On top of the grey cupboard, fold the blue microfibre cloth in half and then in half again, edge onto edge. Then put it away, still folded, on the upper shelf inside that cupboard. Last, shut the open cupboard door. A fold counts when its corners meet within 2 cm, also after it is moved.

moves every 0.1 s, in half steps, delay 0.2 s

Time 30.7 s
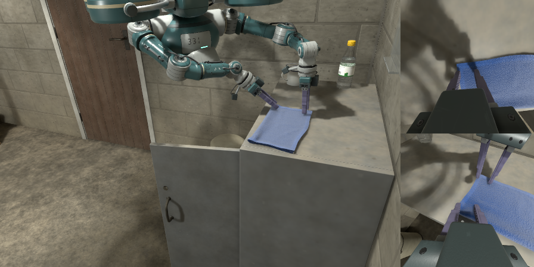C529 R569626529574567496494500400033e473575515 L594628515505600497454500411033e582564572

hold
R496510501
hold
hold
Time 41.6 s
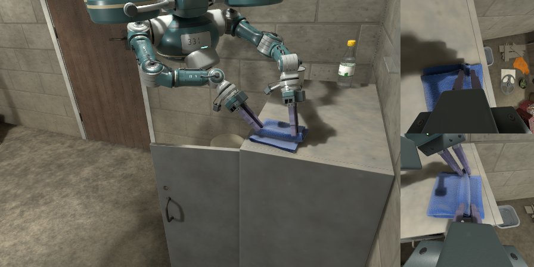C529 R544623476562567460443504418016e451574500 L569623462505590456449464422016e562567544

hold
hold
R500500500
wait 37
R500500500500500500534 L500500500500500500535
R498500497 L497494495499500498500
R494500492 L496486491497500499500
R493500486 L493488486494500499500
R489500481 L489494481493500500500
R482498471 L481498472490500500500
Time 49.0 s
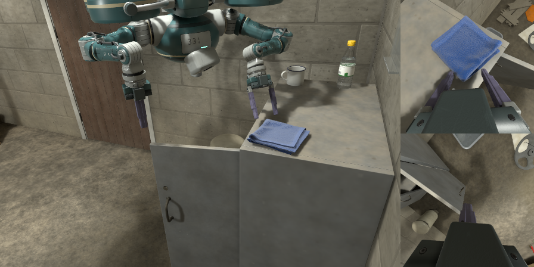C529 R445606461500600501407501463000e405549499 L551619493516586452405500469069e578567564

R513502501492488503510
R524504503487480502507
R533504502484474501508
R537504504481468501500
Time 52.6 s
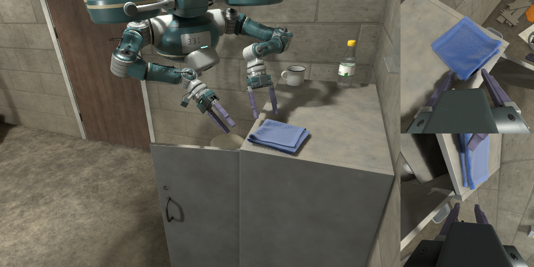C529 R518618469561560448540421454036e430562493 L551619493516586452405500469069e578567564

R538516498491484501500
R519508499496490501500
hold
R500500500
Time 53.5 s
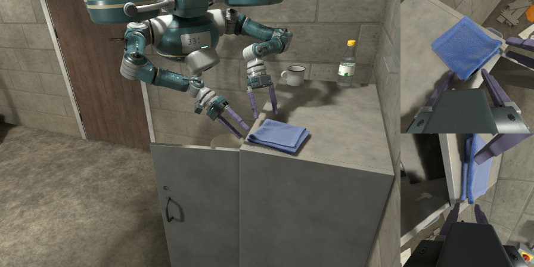C529 R528622468567557453547418468036e437565494 L551619493516586452405500469069e578567564

R517504496471492486494
R519506492474494487500
R520504491480496489500
R523502487490498492500
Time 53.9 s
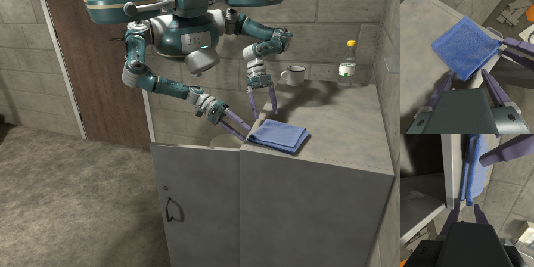C529 R531623467574543448541410484030e437572496 L551619493516586452405500469069e578567564

R521502485494498495500
R519502485497500495500
R514502488497500495500
R508500494
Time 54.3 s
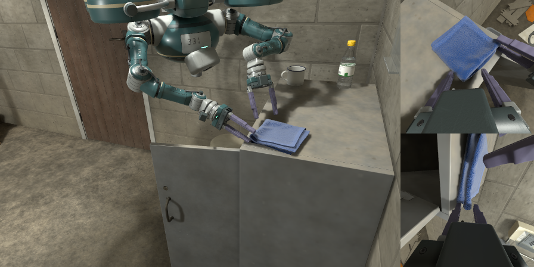C529 R535624465576536446537407491030e439578499 L551619493516586452405500469069e578567564

R502500496
hold
R502500499500500500470
hold
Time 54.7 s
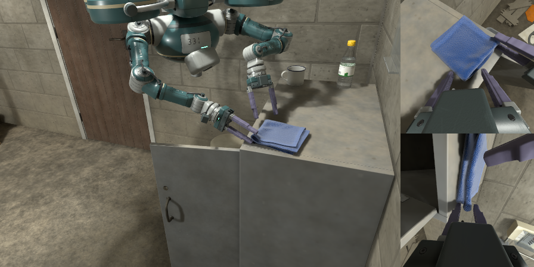C529 R536624464577534446535407492030e441579500 L551619493516586452405500469069e578567564

hold
hold
hold
hold
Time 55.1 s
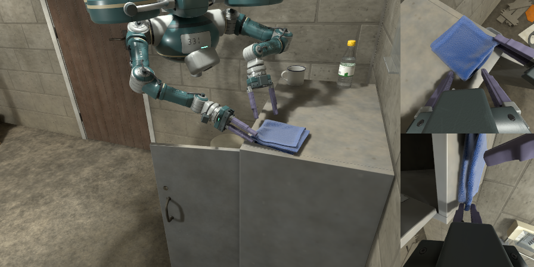C529 R537624464577534446535407492011e441579500 L551619493516586452405500469069e578567564

R498500501
R495496503500502500500
R492492506
R488492508500504500500
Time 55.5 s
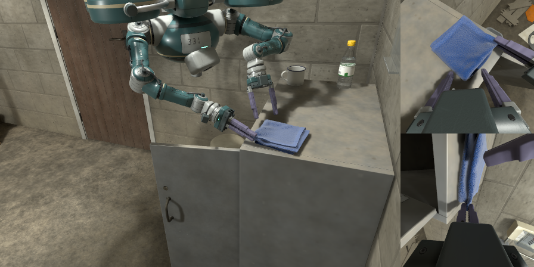C529 R536624464577534446535407492005e441579500 L551619493516586452405500469069e578567564

R488496511500506500500
R488500511500508500500
R491502511500508500517
R493500507
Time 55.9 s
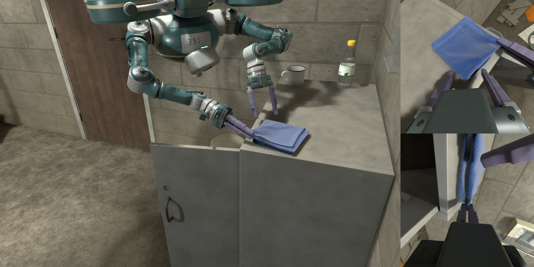C529 R534623465575534443535407491005e439579500 L551619493516586452405500469069e578567564

hold
hold
hold
hold
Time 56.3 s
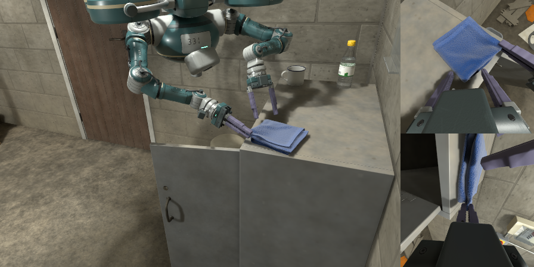C529 R533623467573534441535407490011e439579500 L551619493516586452405500469069e578567564

R499500498
R494500495
R489500491503500501504
R481498486505500504500
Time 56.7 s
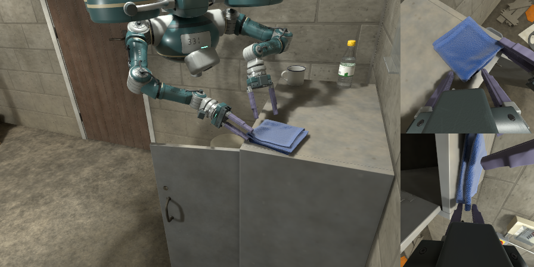C529 R533623467573534441535407490022e439579500 L551619493516586452405500469069e578567564

R475494485505500507500
R465488488508498512500
R457486494511496516504e470444474
R456484499513496515500
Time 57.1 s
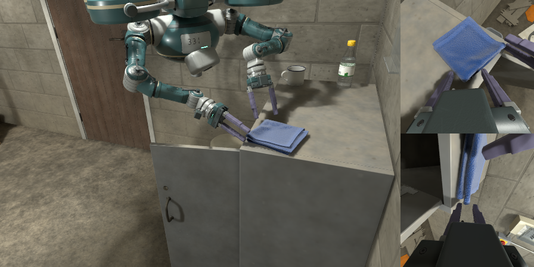C529 R529622464572537442538408488026e436577499 L551619493516586452405500469069e578567564

R464486501512496514500
R480492502
R492496498
R498502501501500502500
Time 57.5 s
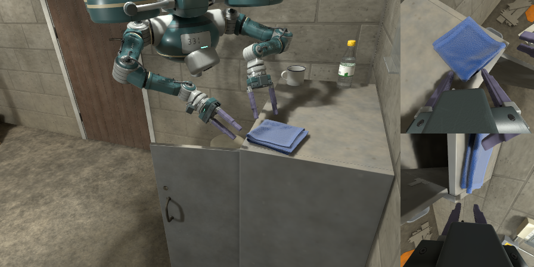C529 R521619464570549447546413482030e430567495 L551619493515586452405500469069e578567564

hold
hold
hold
R493498497502506499500 L503498491497502499497
R484494494506512498497 L506498477494502499489
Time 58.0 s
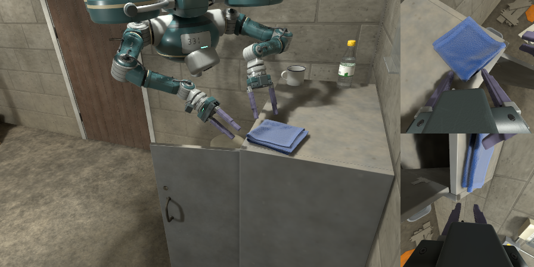C529 R521619464569550448548414481030e429566494 L551619493516586452405500469069e578567564

R470490492513522498500 L509496460493502497500
R458488488519530496500 L511492449491504497480
R450488488521534495500 L512490440488504496500
R450486488521536495496 L514490439488504496486
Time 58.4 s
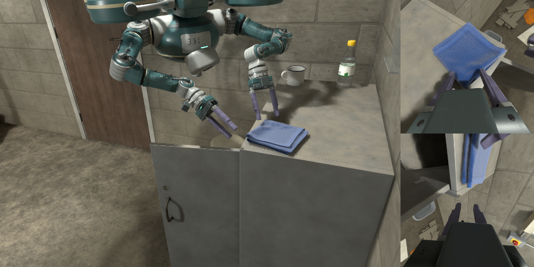C529 R517618463564552444544415472030e428565494 L553619487516585449405500470057e577567563

R450486488522536497500 L513492438488504496500
R450486488524536496500 L516490438488504496490
R449488489523536494500 L514490437486504497500
R449488489521534495497e483480500 L513492438488504496496
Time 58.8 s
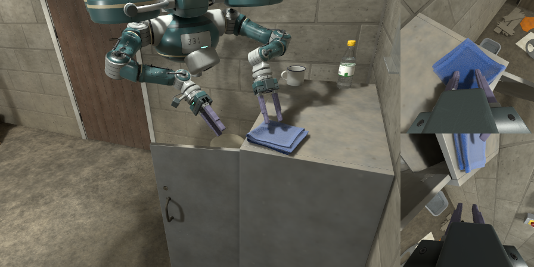C529 R507615460552559438532420450024e424563494 L555617475516580442404500473034e575568558

R449486489521534495500 L512500440491504497500
R449486489522536497500 L512510443492502498500
R450488491524536496500 L511522449
R451488493524536496496 L511528453497500499500
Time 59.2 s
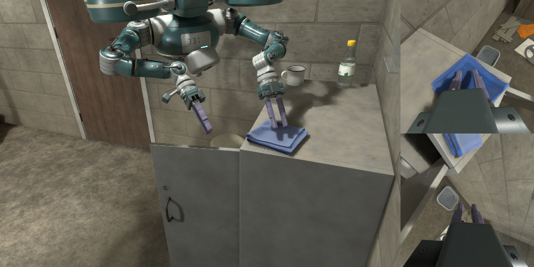C529 R497613458540567437516427433021e420559494 L558616463516575436403500475026e571568553

R450486491521536495500 L508524463
R451486493521534495500 L505518475
R451488493522534497500 L503510486
R449490494524536496497
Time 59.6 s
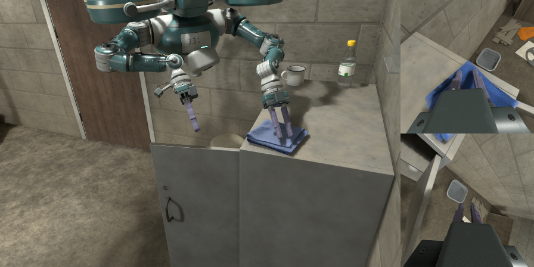C529 R488610457527575440496438421017e417557495 L560621455516574435403500476026e565570548

R452492497522536497500
R452494501521536495500
R455498505522536497500
R457498505522536497496
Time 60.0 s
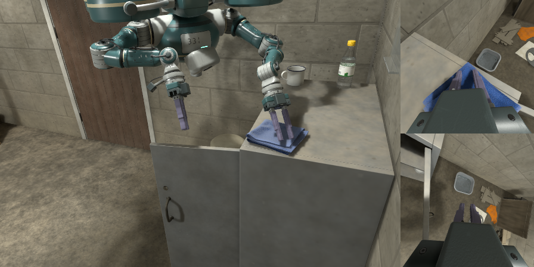C529 R478608456516583447475451416014e414554495 L560622454516574435403500476026e563570546

R457498505522536497500
R456498506521536495500
R456498506523534494500
R457498508523534494500
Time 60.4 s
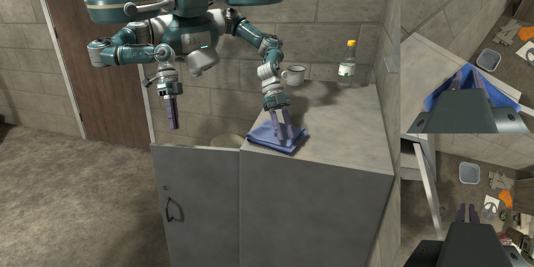C529 R469608457506590457454465419009e412553496 L560622454516574435403500476026e564570546

R459498507522536497500
R459498507522536497503
R459498507522536497503e491490504
R456498506521536495497e486486505
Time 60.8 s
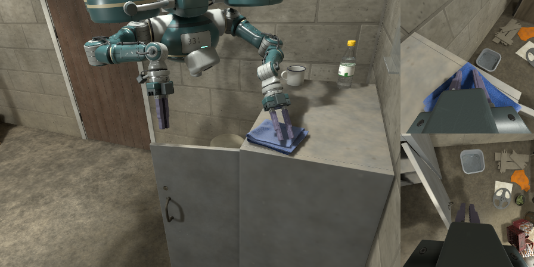C529 R461607458501595470434478428009e409552497 L560622454516574435403500476026e564570546

R459498507521534495500e489492505 Le503496498
R459496507523534494488
R461494507524534496500
R461498507522534497500
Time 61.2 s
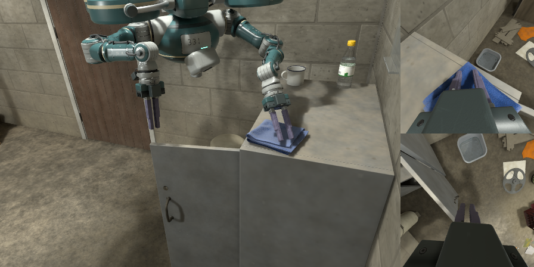C529 R453607460499599485418490443006e407551498 L560622454516574435403500476026e564570546

R469498507518528497500
R479498505510520498500
R490500502506510498500
hold
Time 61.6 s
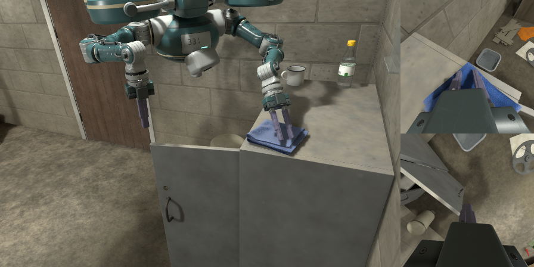C529 R446606461500600499408499460000e405550499 L560622454516574435403500476026e564569546

hold
hold
L498504501
L498510501
L497514499
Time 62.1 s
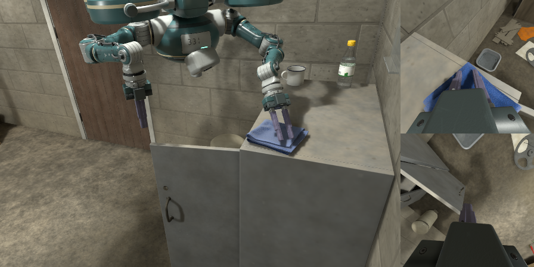C529 R445606461500600500407500463000e405550499 L560622454516574435403500476026e564569546

L499512498
hold
hold
hold
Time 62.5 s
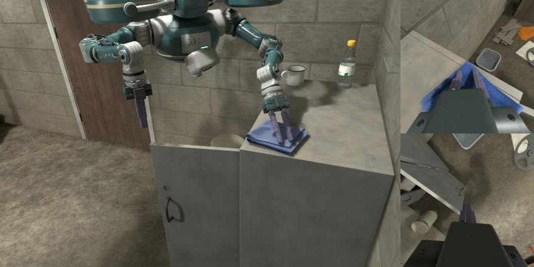C529 R445606461500600500407500463000e405550499 L560624454516574435403500476026e563570546

hold
L501502502
hold
L500502500502500499474
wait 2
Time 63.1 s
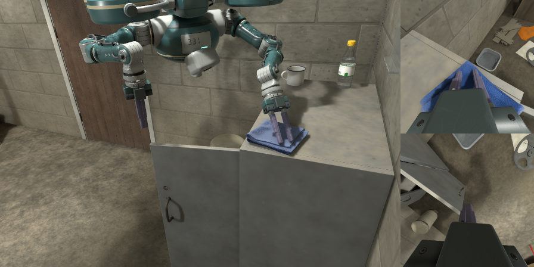C529 R445606461500600500407500463000e405550499 L560624454516574435403500476026e563570546

L500502500
hold
L500502500
hold
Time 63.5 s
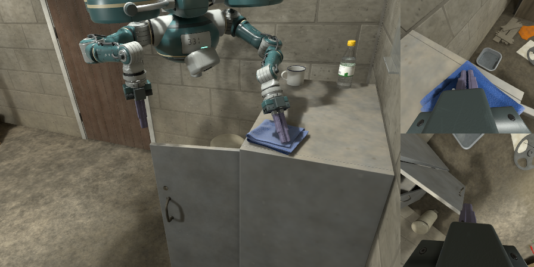C529 R445606461500600500407500463000e405550499 L560624454517575435403500476000e563570546

L500502500
hold
L500502500
hold
L500502500
hold
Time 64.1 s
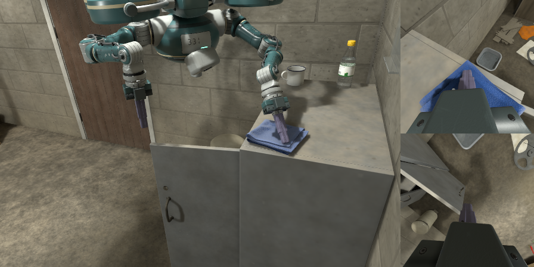C529 R445606461500600500407500463000e405550499 L560625454517575435403500476000e563570546

hold
hold
L500502500
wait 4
L500502500
hold
hold
hold
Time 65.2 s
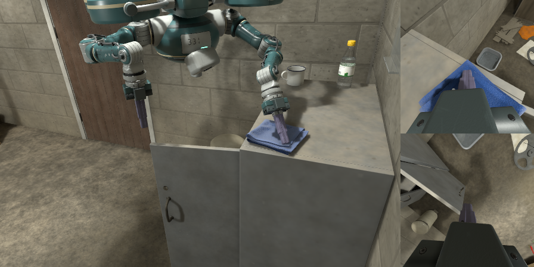C529 R445606461500600500407500463000e405550499 L560625454517575435403500476000e563571546

L500502500
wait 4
L500502500
hold
hold
hold
L500502500
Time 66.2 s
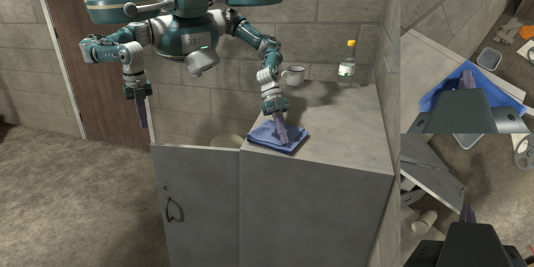C529 R445606461500600500407500463000e405550499 L560626454517575435403500476000e562571546

hold
hold
hold
hold
L500502500
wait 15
L500494500500500500512
L500486500500500500528
L500484500498500501500
hold
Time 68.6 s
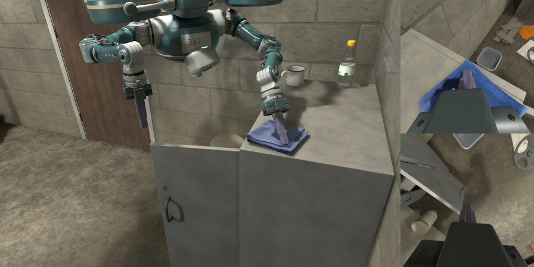C529 R445606461500600500407500463000e405550499 L560626454517575435403500476000e562571546

L501500502
L501504502
hold
L500502500
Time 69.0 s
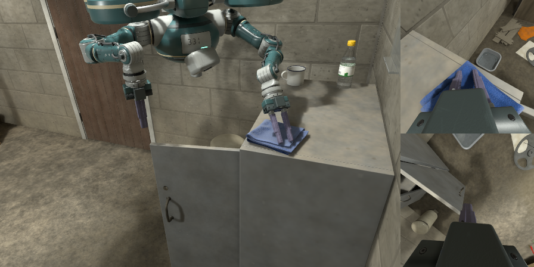C529 R445606461500600500407500463000e405550499 L560624454516574435403500476028e563570546

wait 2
L500502500
L500506500
L500508500
L499508498
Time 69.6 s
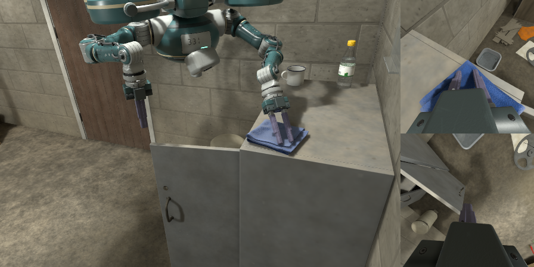C529 R445606461500600500407500463000e405550499 L560625454516574435403500476028e563571546

hold
hold
L500502500
L500504500
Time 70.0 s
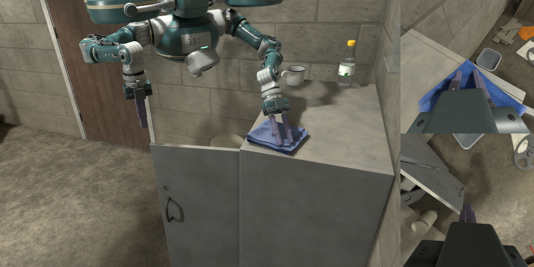C529 R445606461500600500407500463000e405550499 L560626454516574435403500476028e563571546

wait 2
L500502500
hold
L500504500
hold
L500504500501500502490
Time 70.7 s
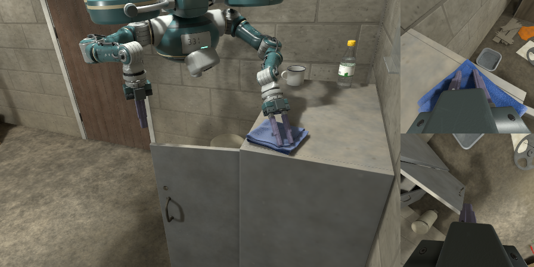C529 R445606461500600500407500463000e405550499 L560626454516574435403500476028e562571546

L500502500501500502490
L500502500500500500490
L500504500
hold
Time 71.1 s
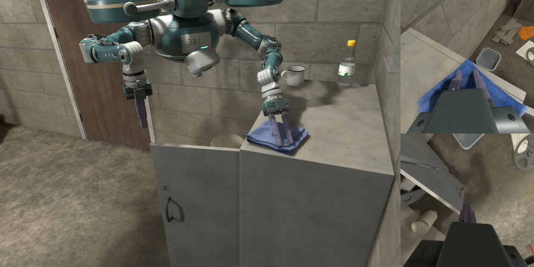C529 R445606461500600500407500463000e405550499 L560626454516574435403499476028e562572546

L500504500500500500490
L498502501502500499491
L499504503502500499491
L500504500501500502491
L500504500501500502492
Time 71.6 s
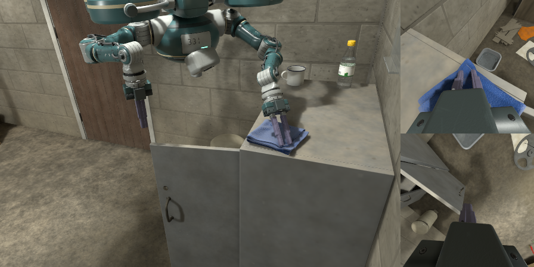C529 R445606461500600500407500463000e405550499 L560627454516574435403500476018e562572546

L500504500500500500495
hold
L499504503
hold
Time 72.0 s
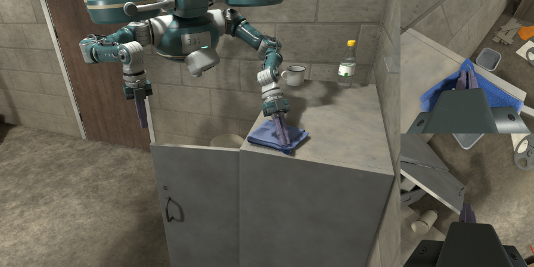C529 R445606461500600500407500463000e405550499 L560627453516574435403499476005e562572546

hold
L501506502503500501490
hold
hold
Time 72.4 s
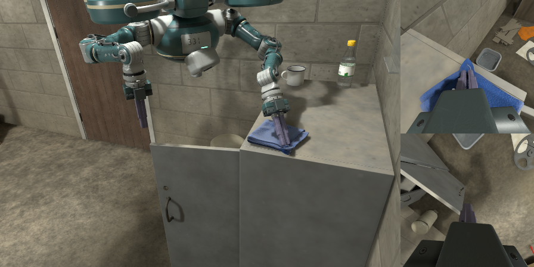C529 R445606461500600500407500463000e405550499 L560627454516574435403500476005e562572546

L499504503500500500500
hold
L501504502
hold
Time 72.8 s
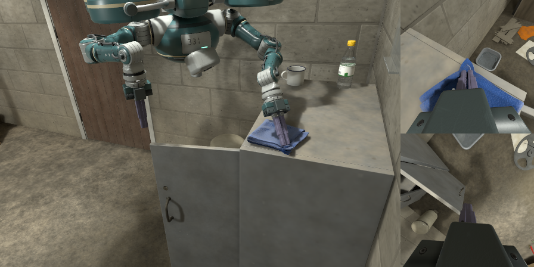C529 R445606461500600500407500463000e405550499 L560627454516574435403499476004e562572546

hold
L501498502
L500490500
L501478497502500499500
L499470491502500499500
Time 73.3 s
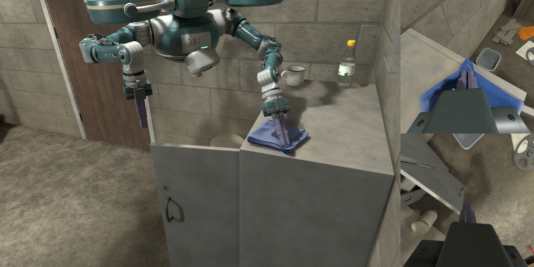C529 R445606461500600500407500463000e405550499 L560626454516574435403499476004e562572546

L497474485
L495488479
L496506481
L497518485
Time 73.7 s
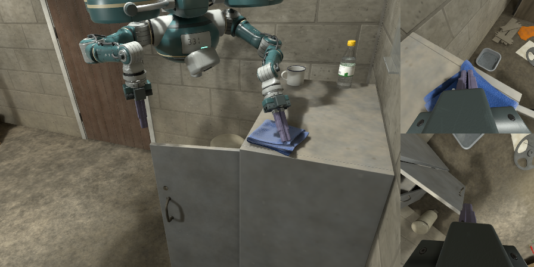C529 R445606461500600500407500463000e405550499 L560622452516575436403500476004e562569545

L500522493
L501518497500500500526
hold
L500504500
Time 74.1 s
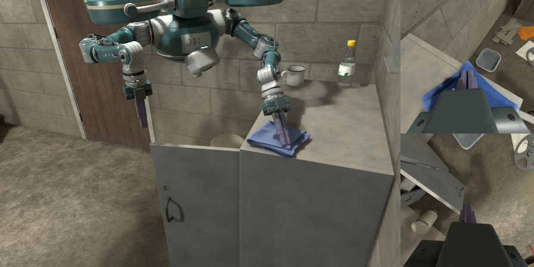C529 R445606461500600500407500463000e405550499 L559624449516575435403500476004e558570542

hold
hold
hold
hold
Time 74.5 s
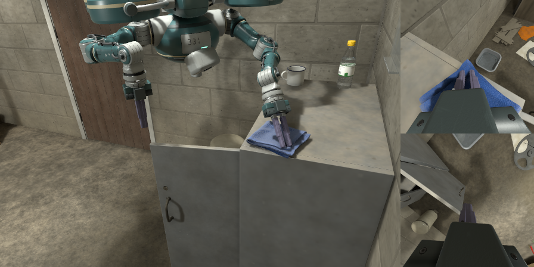C529 R445606461500600500407500463000e405550499 L559625449516575436403500476016e558570542

hold
L500498500
L500486500
L499470503500500500509
L499454516503500501500
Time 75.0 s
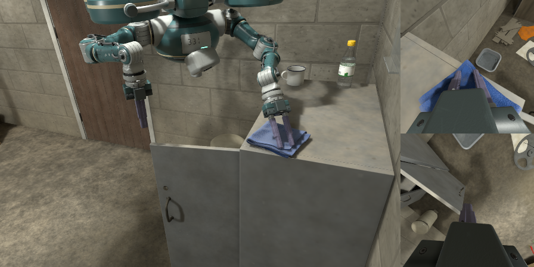C529 R445606461500600500407500463000e405550499 L559625449516575436403500476030e558570542

L495448535506500501517
L490460563508502502500
L487476587511502502516e557484548
L486490602514504503500
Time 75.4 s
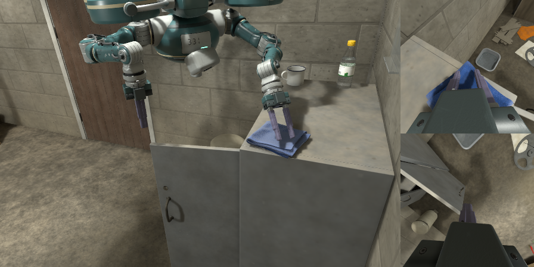C529 R445606461500600500407500463000e405550499 L559618452516576437403500476039e562568544

L483494609517504503509
R500500500 L481498610518504505500
L482498607517504503506
L484510596515504504500
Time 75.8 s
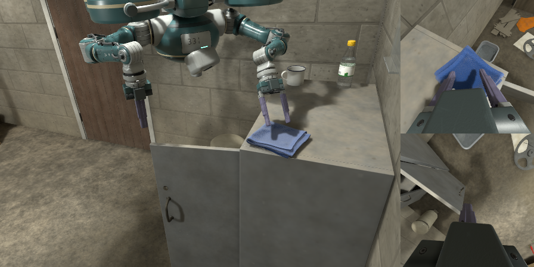C529 R445606461500600500407500463000e405550499 L556614470513581443402501478064e573565554

L489522578512502504500
L493530549
L495530525506500501500
L497522507
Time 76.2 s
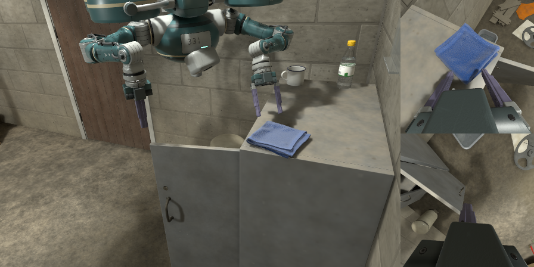C529 R445606461500600500407500463000e405550499 L553615489510586450402500480070e579565564

hold
hold
hold
L501502497
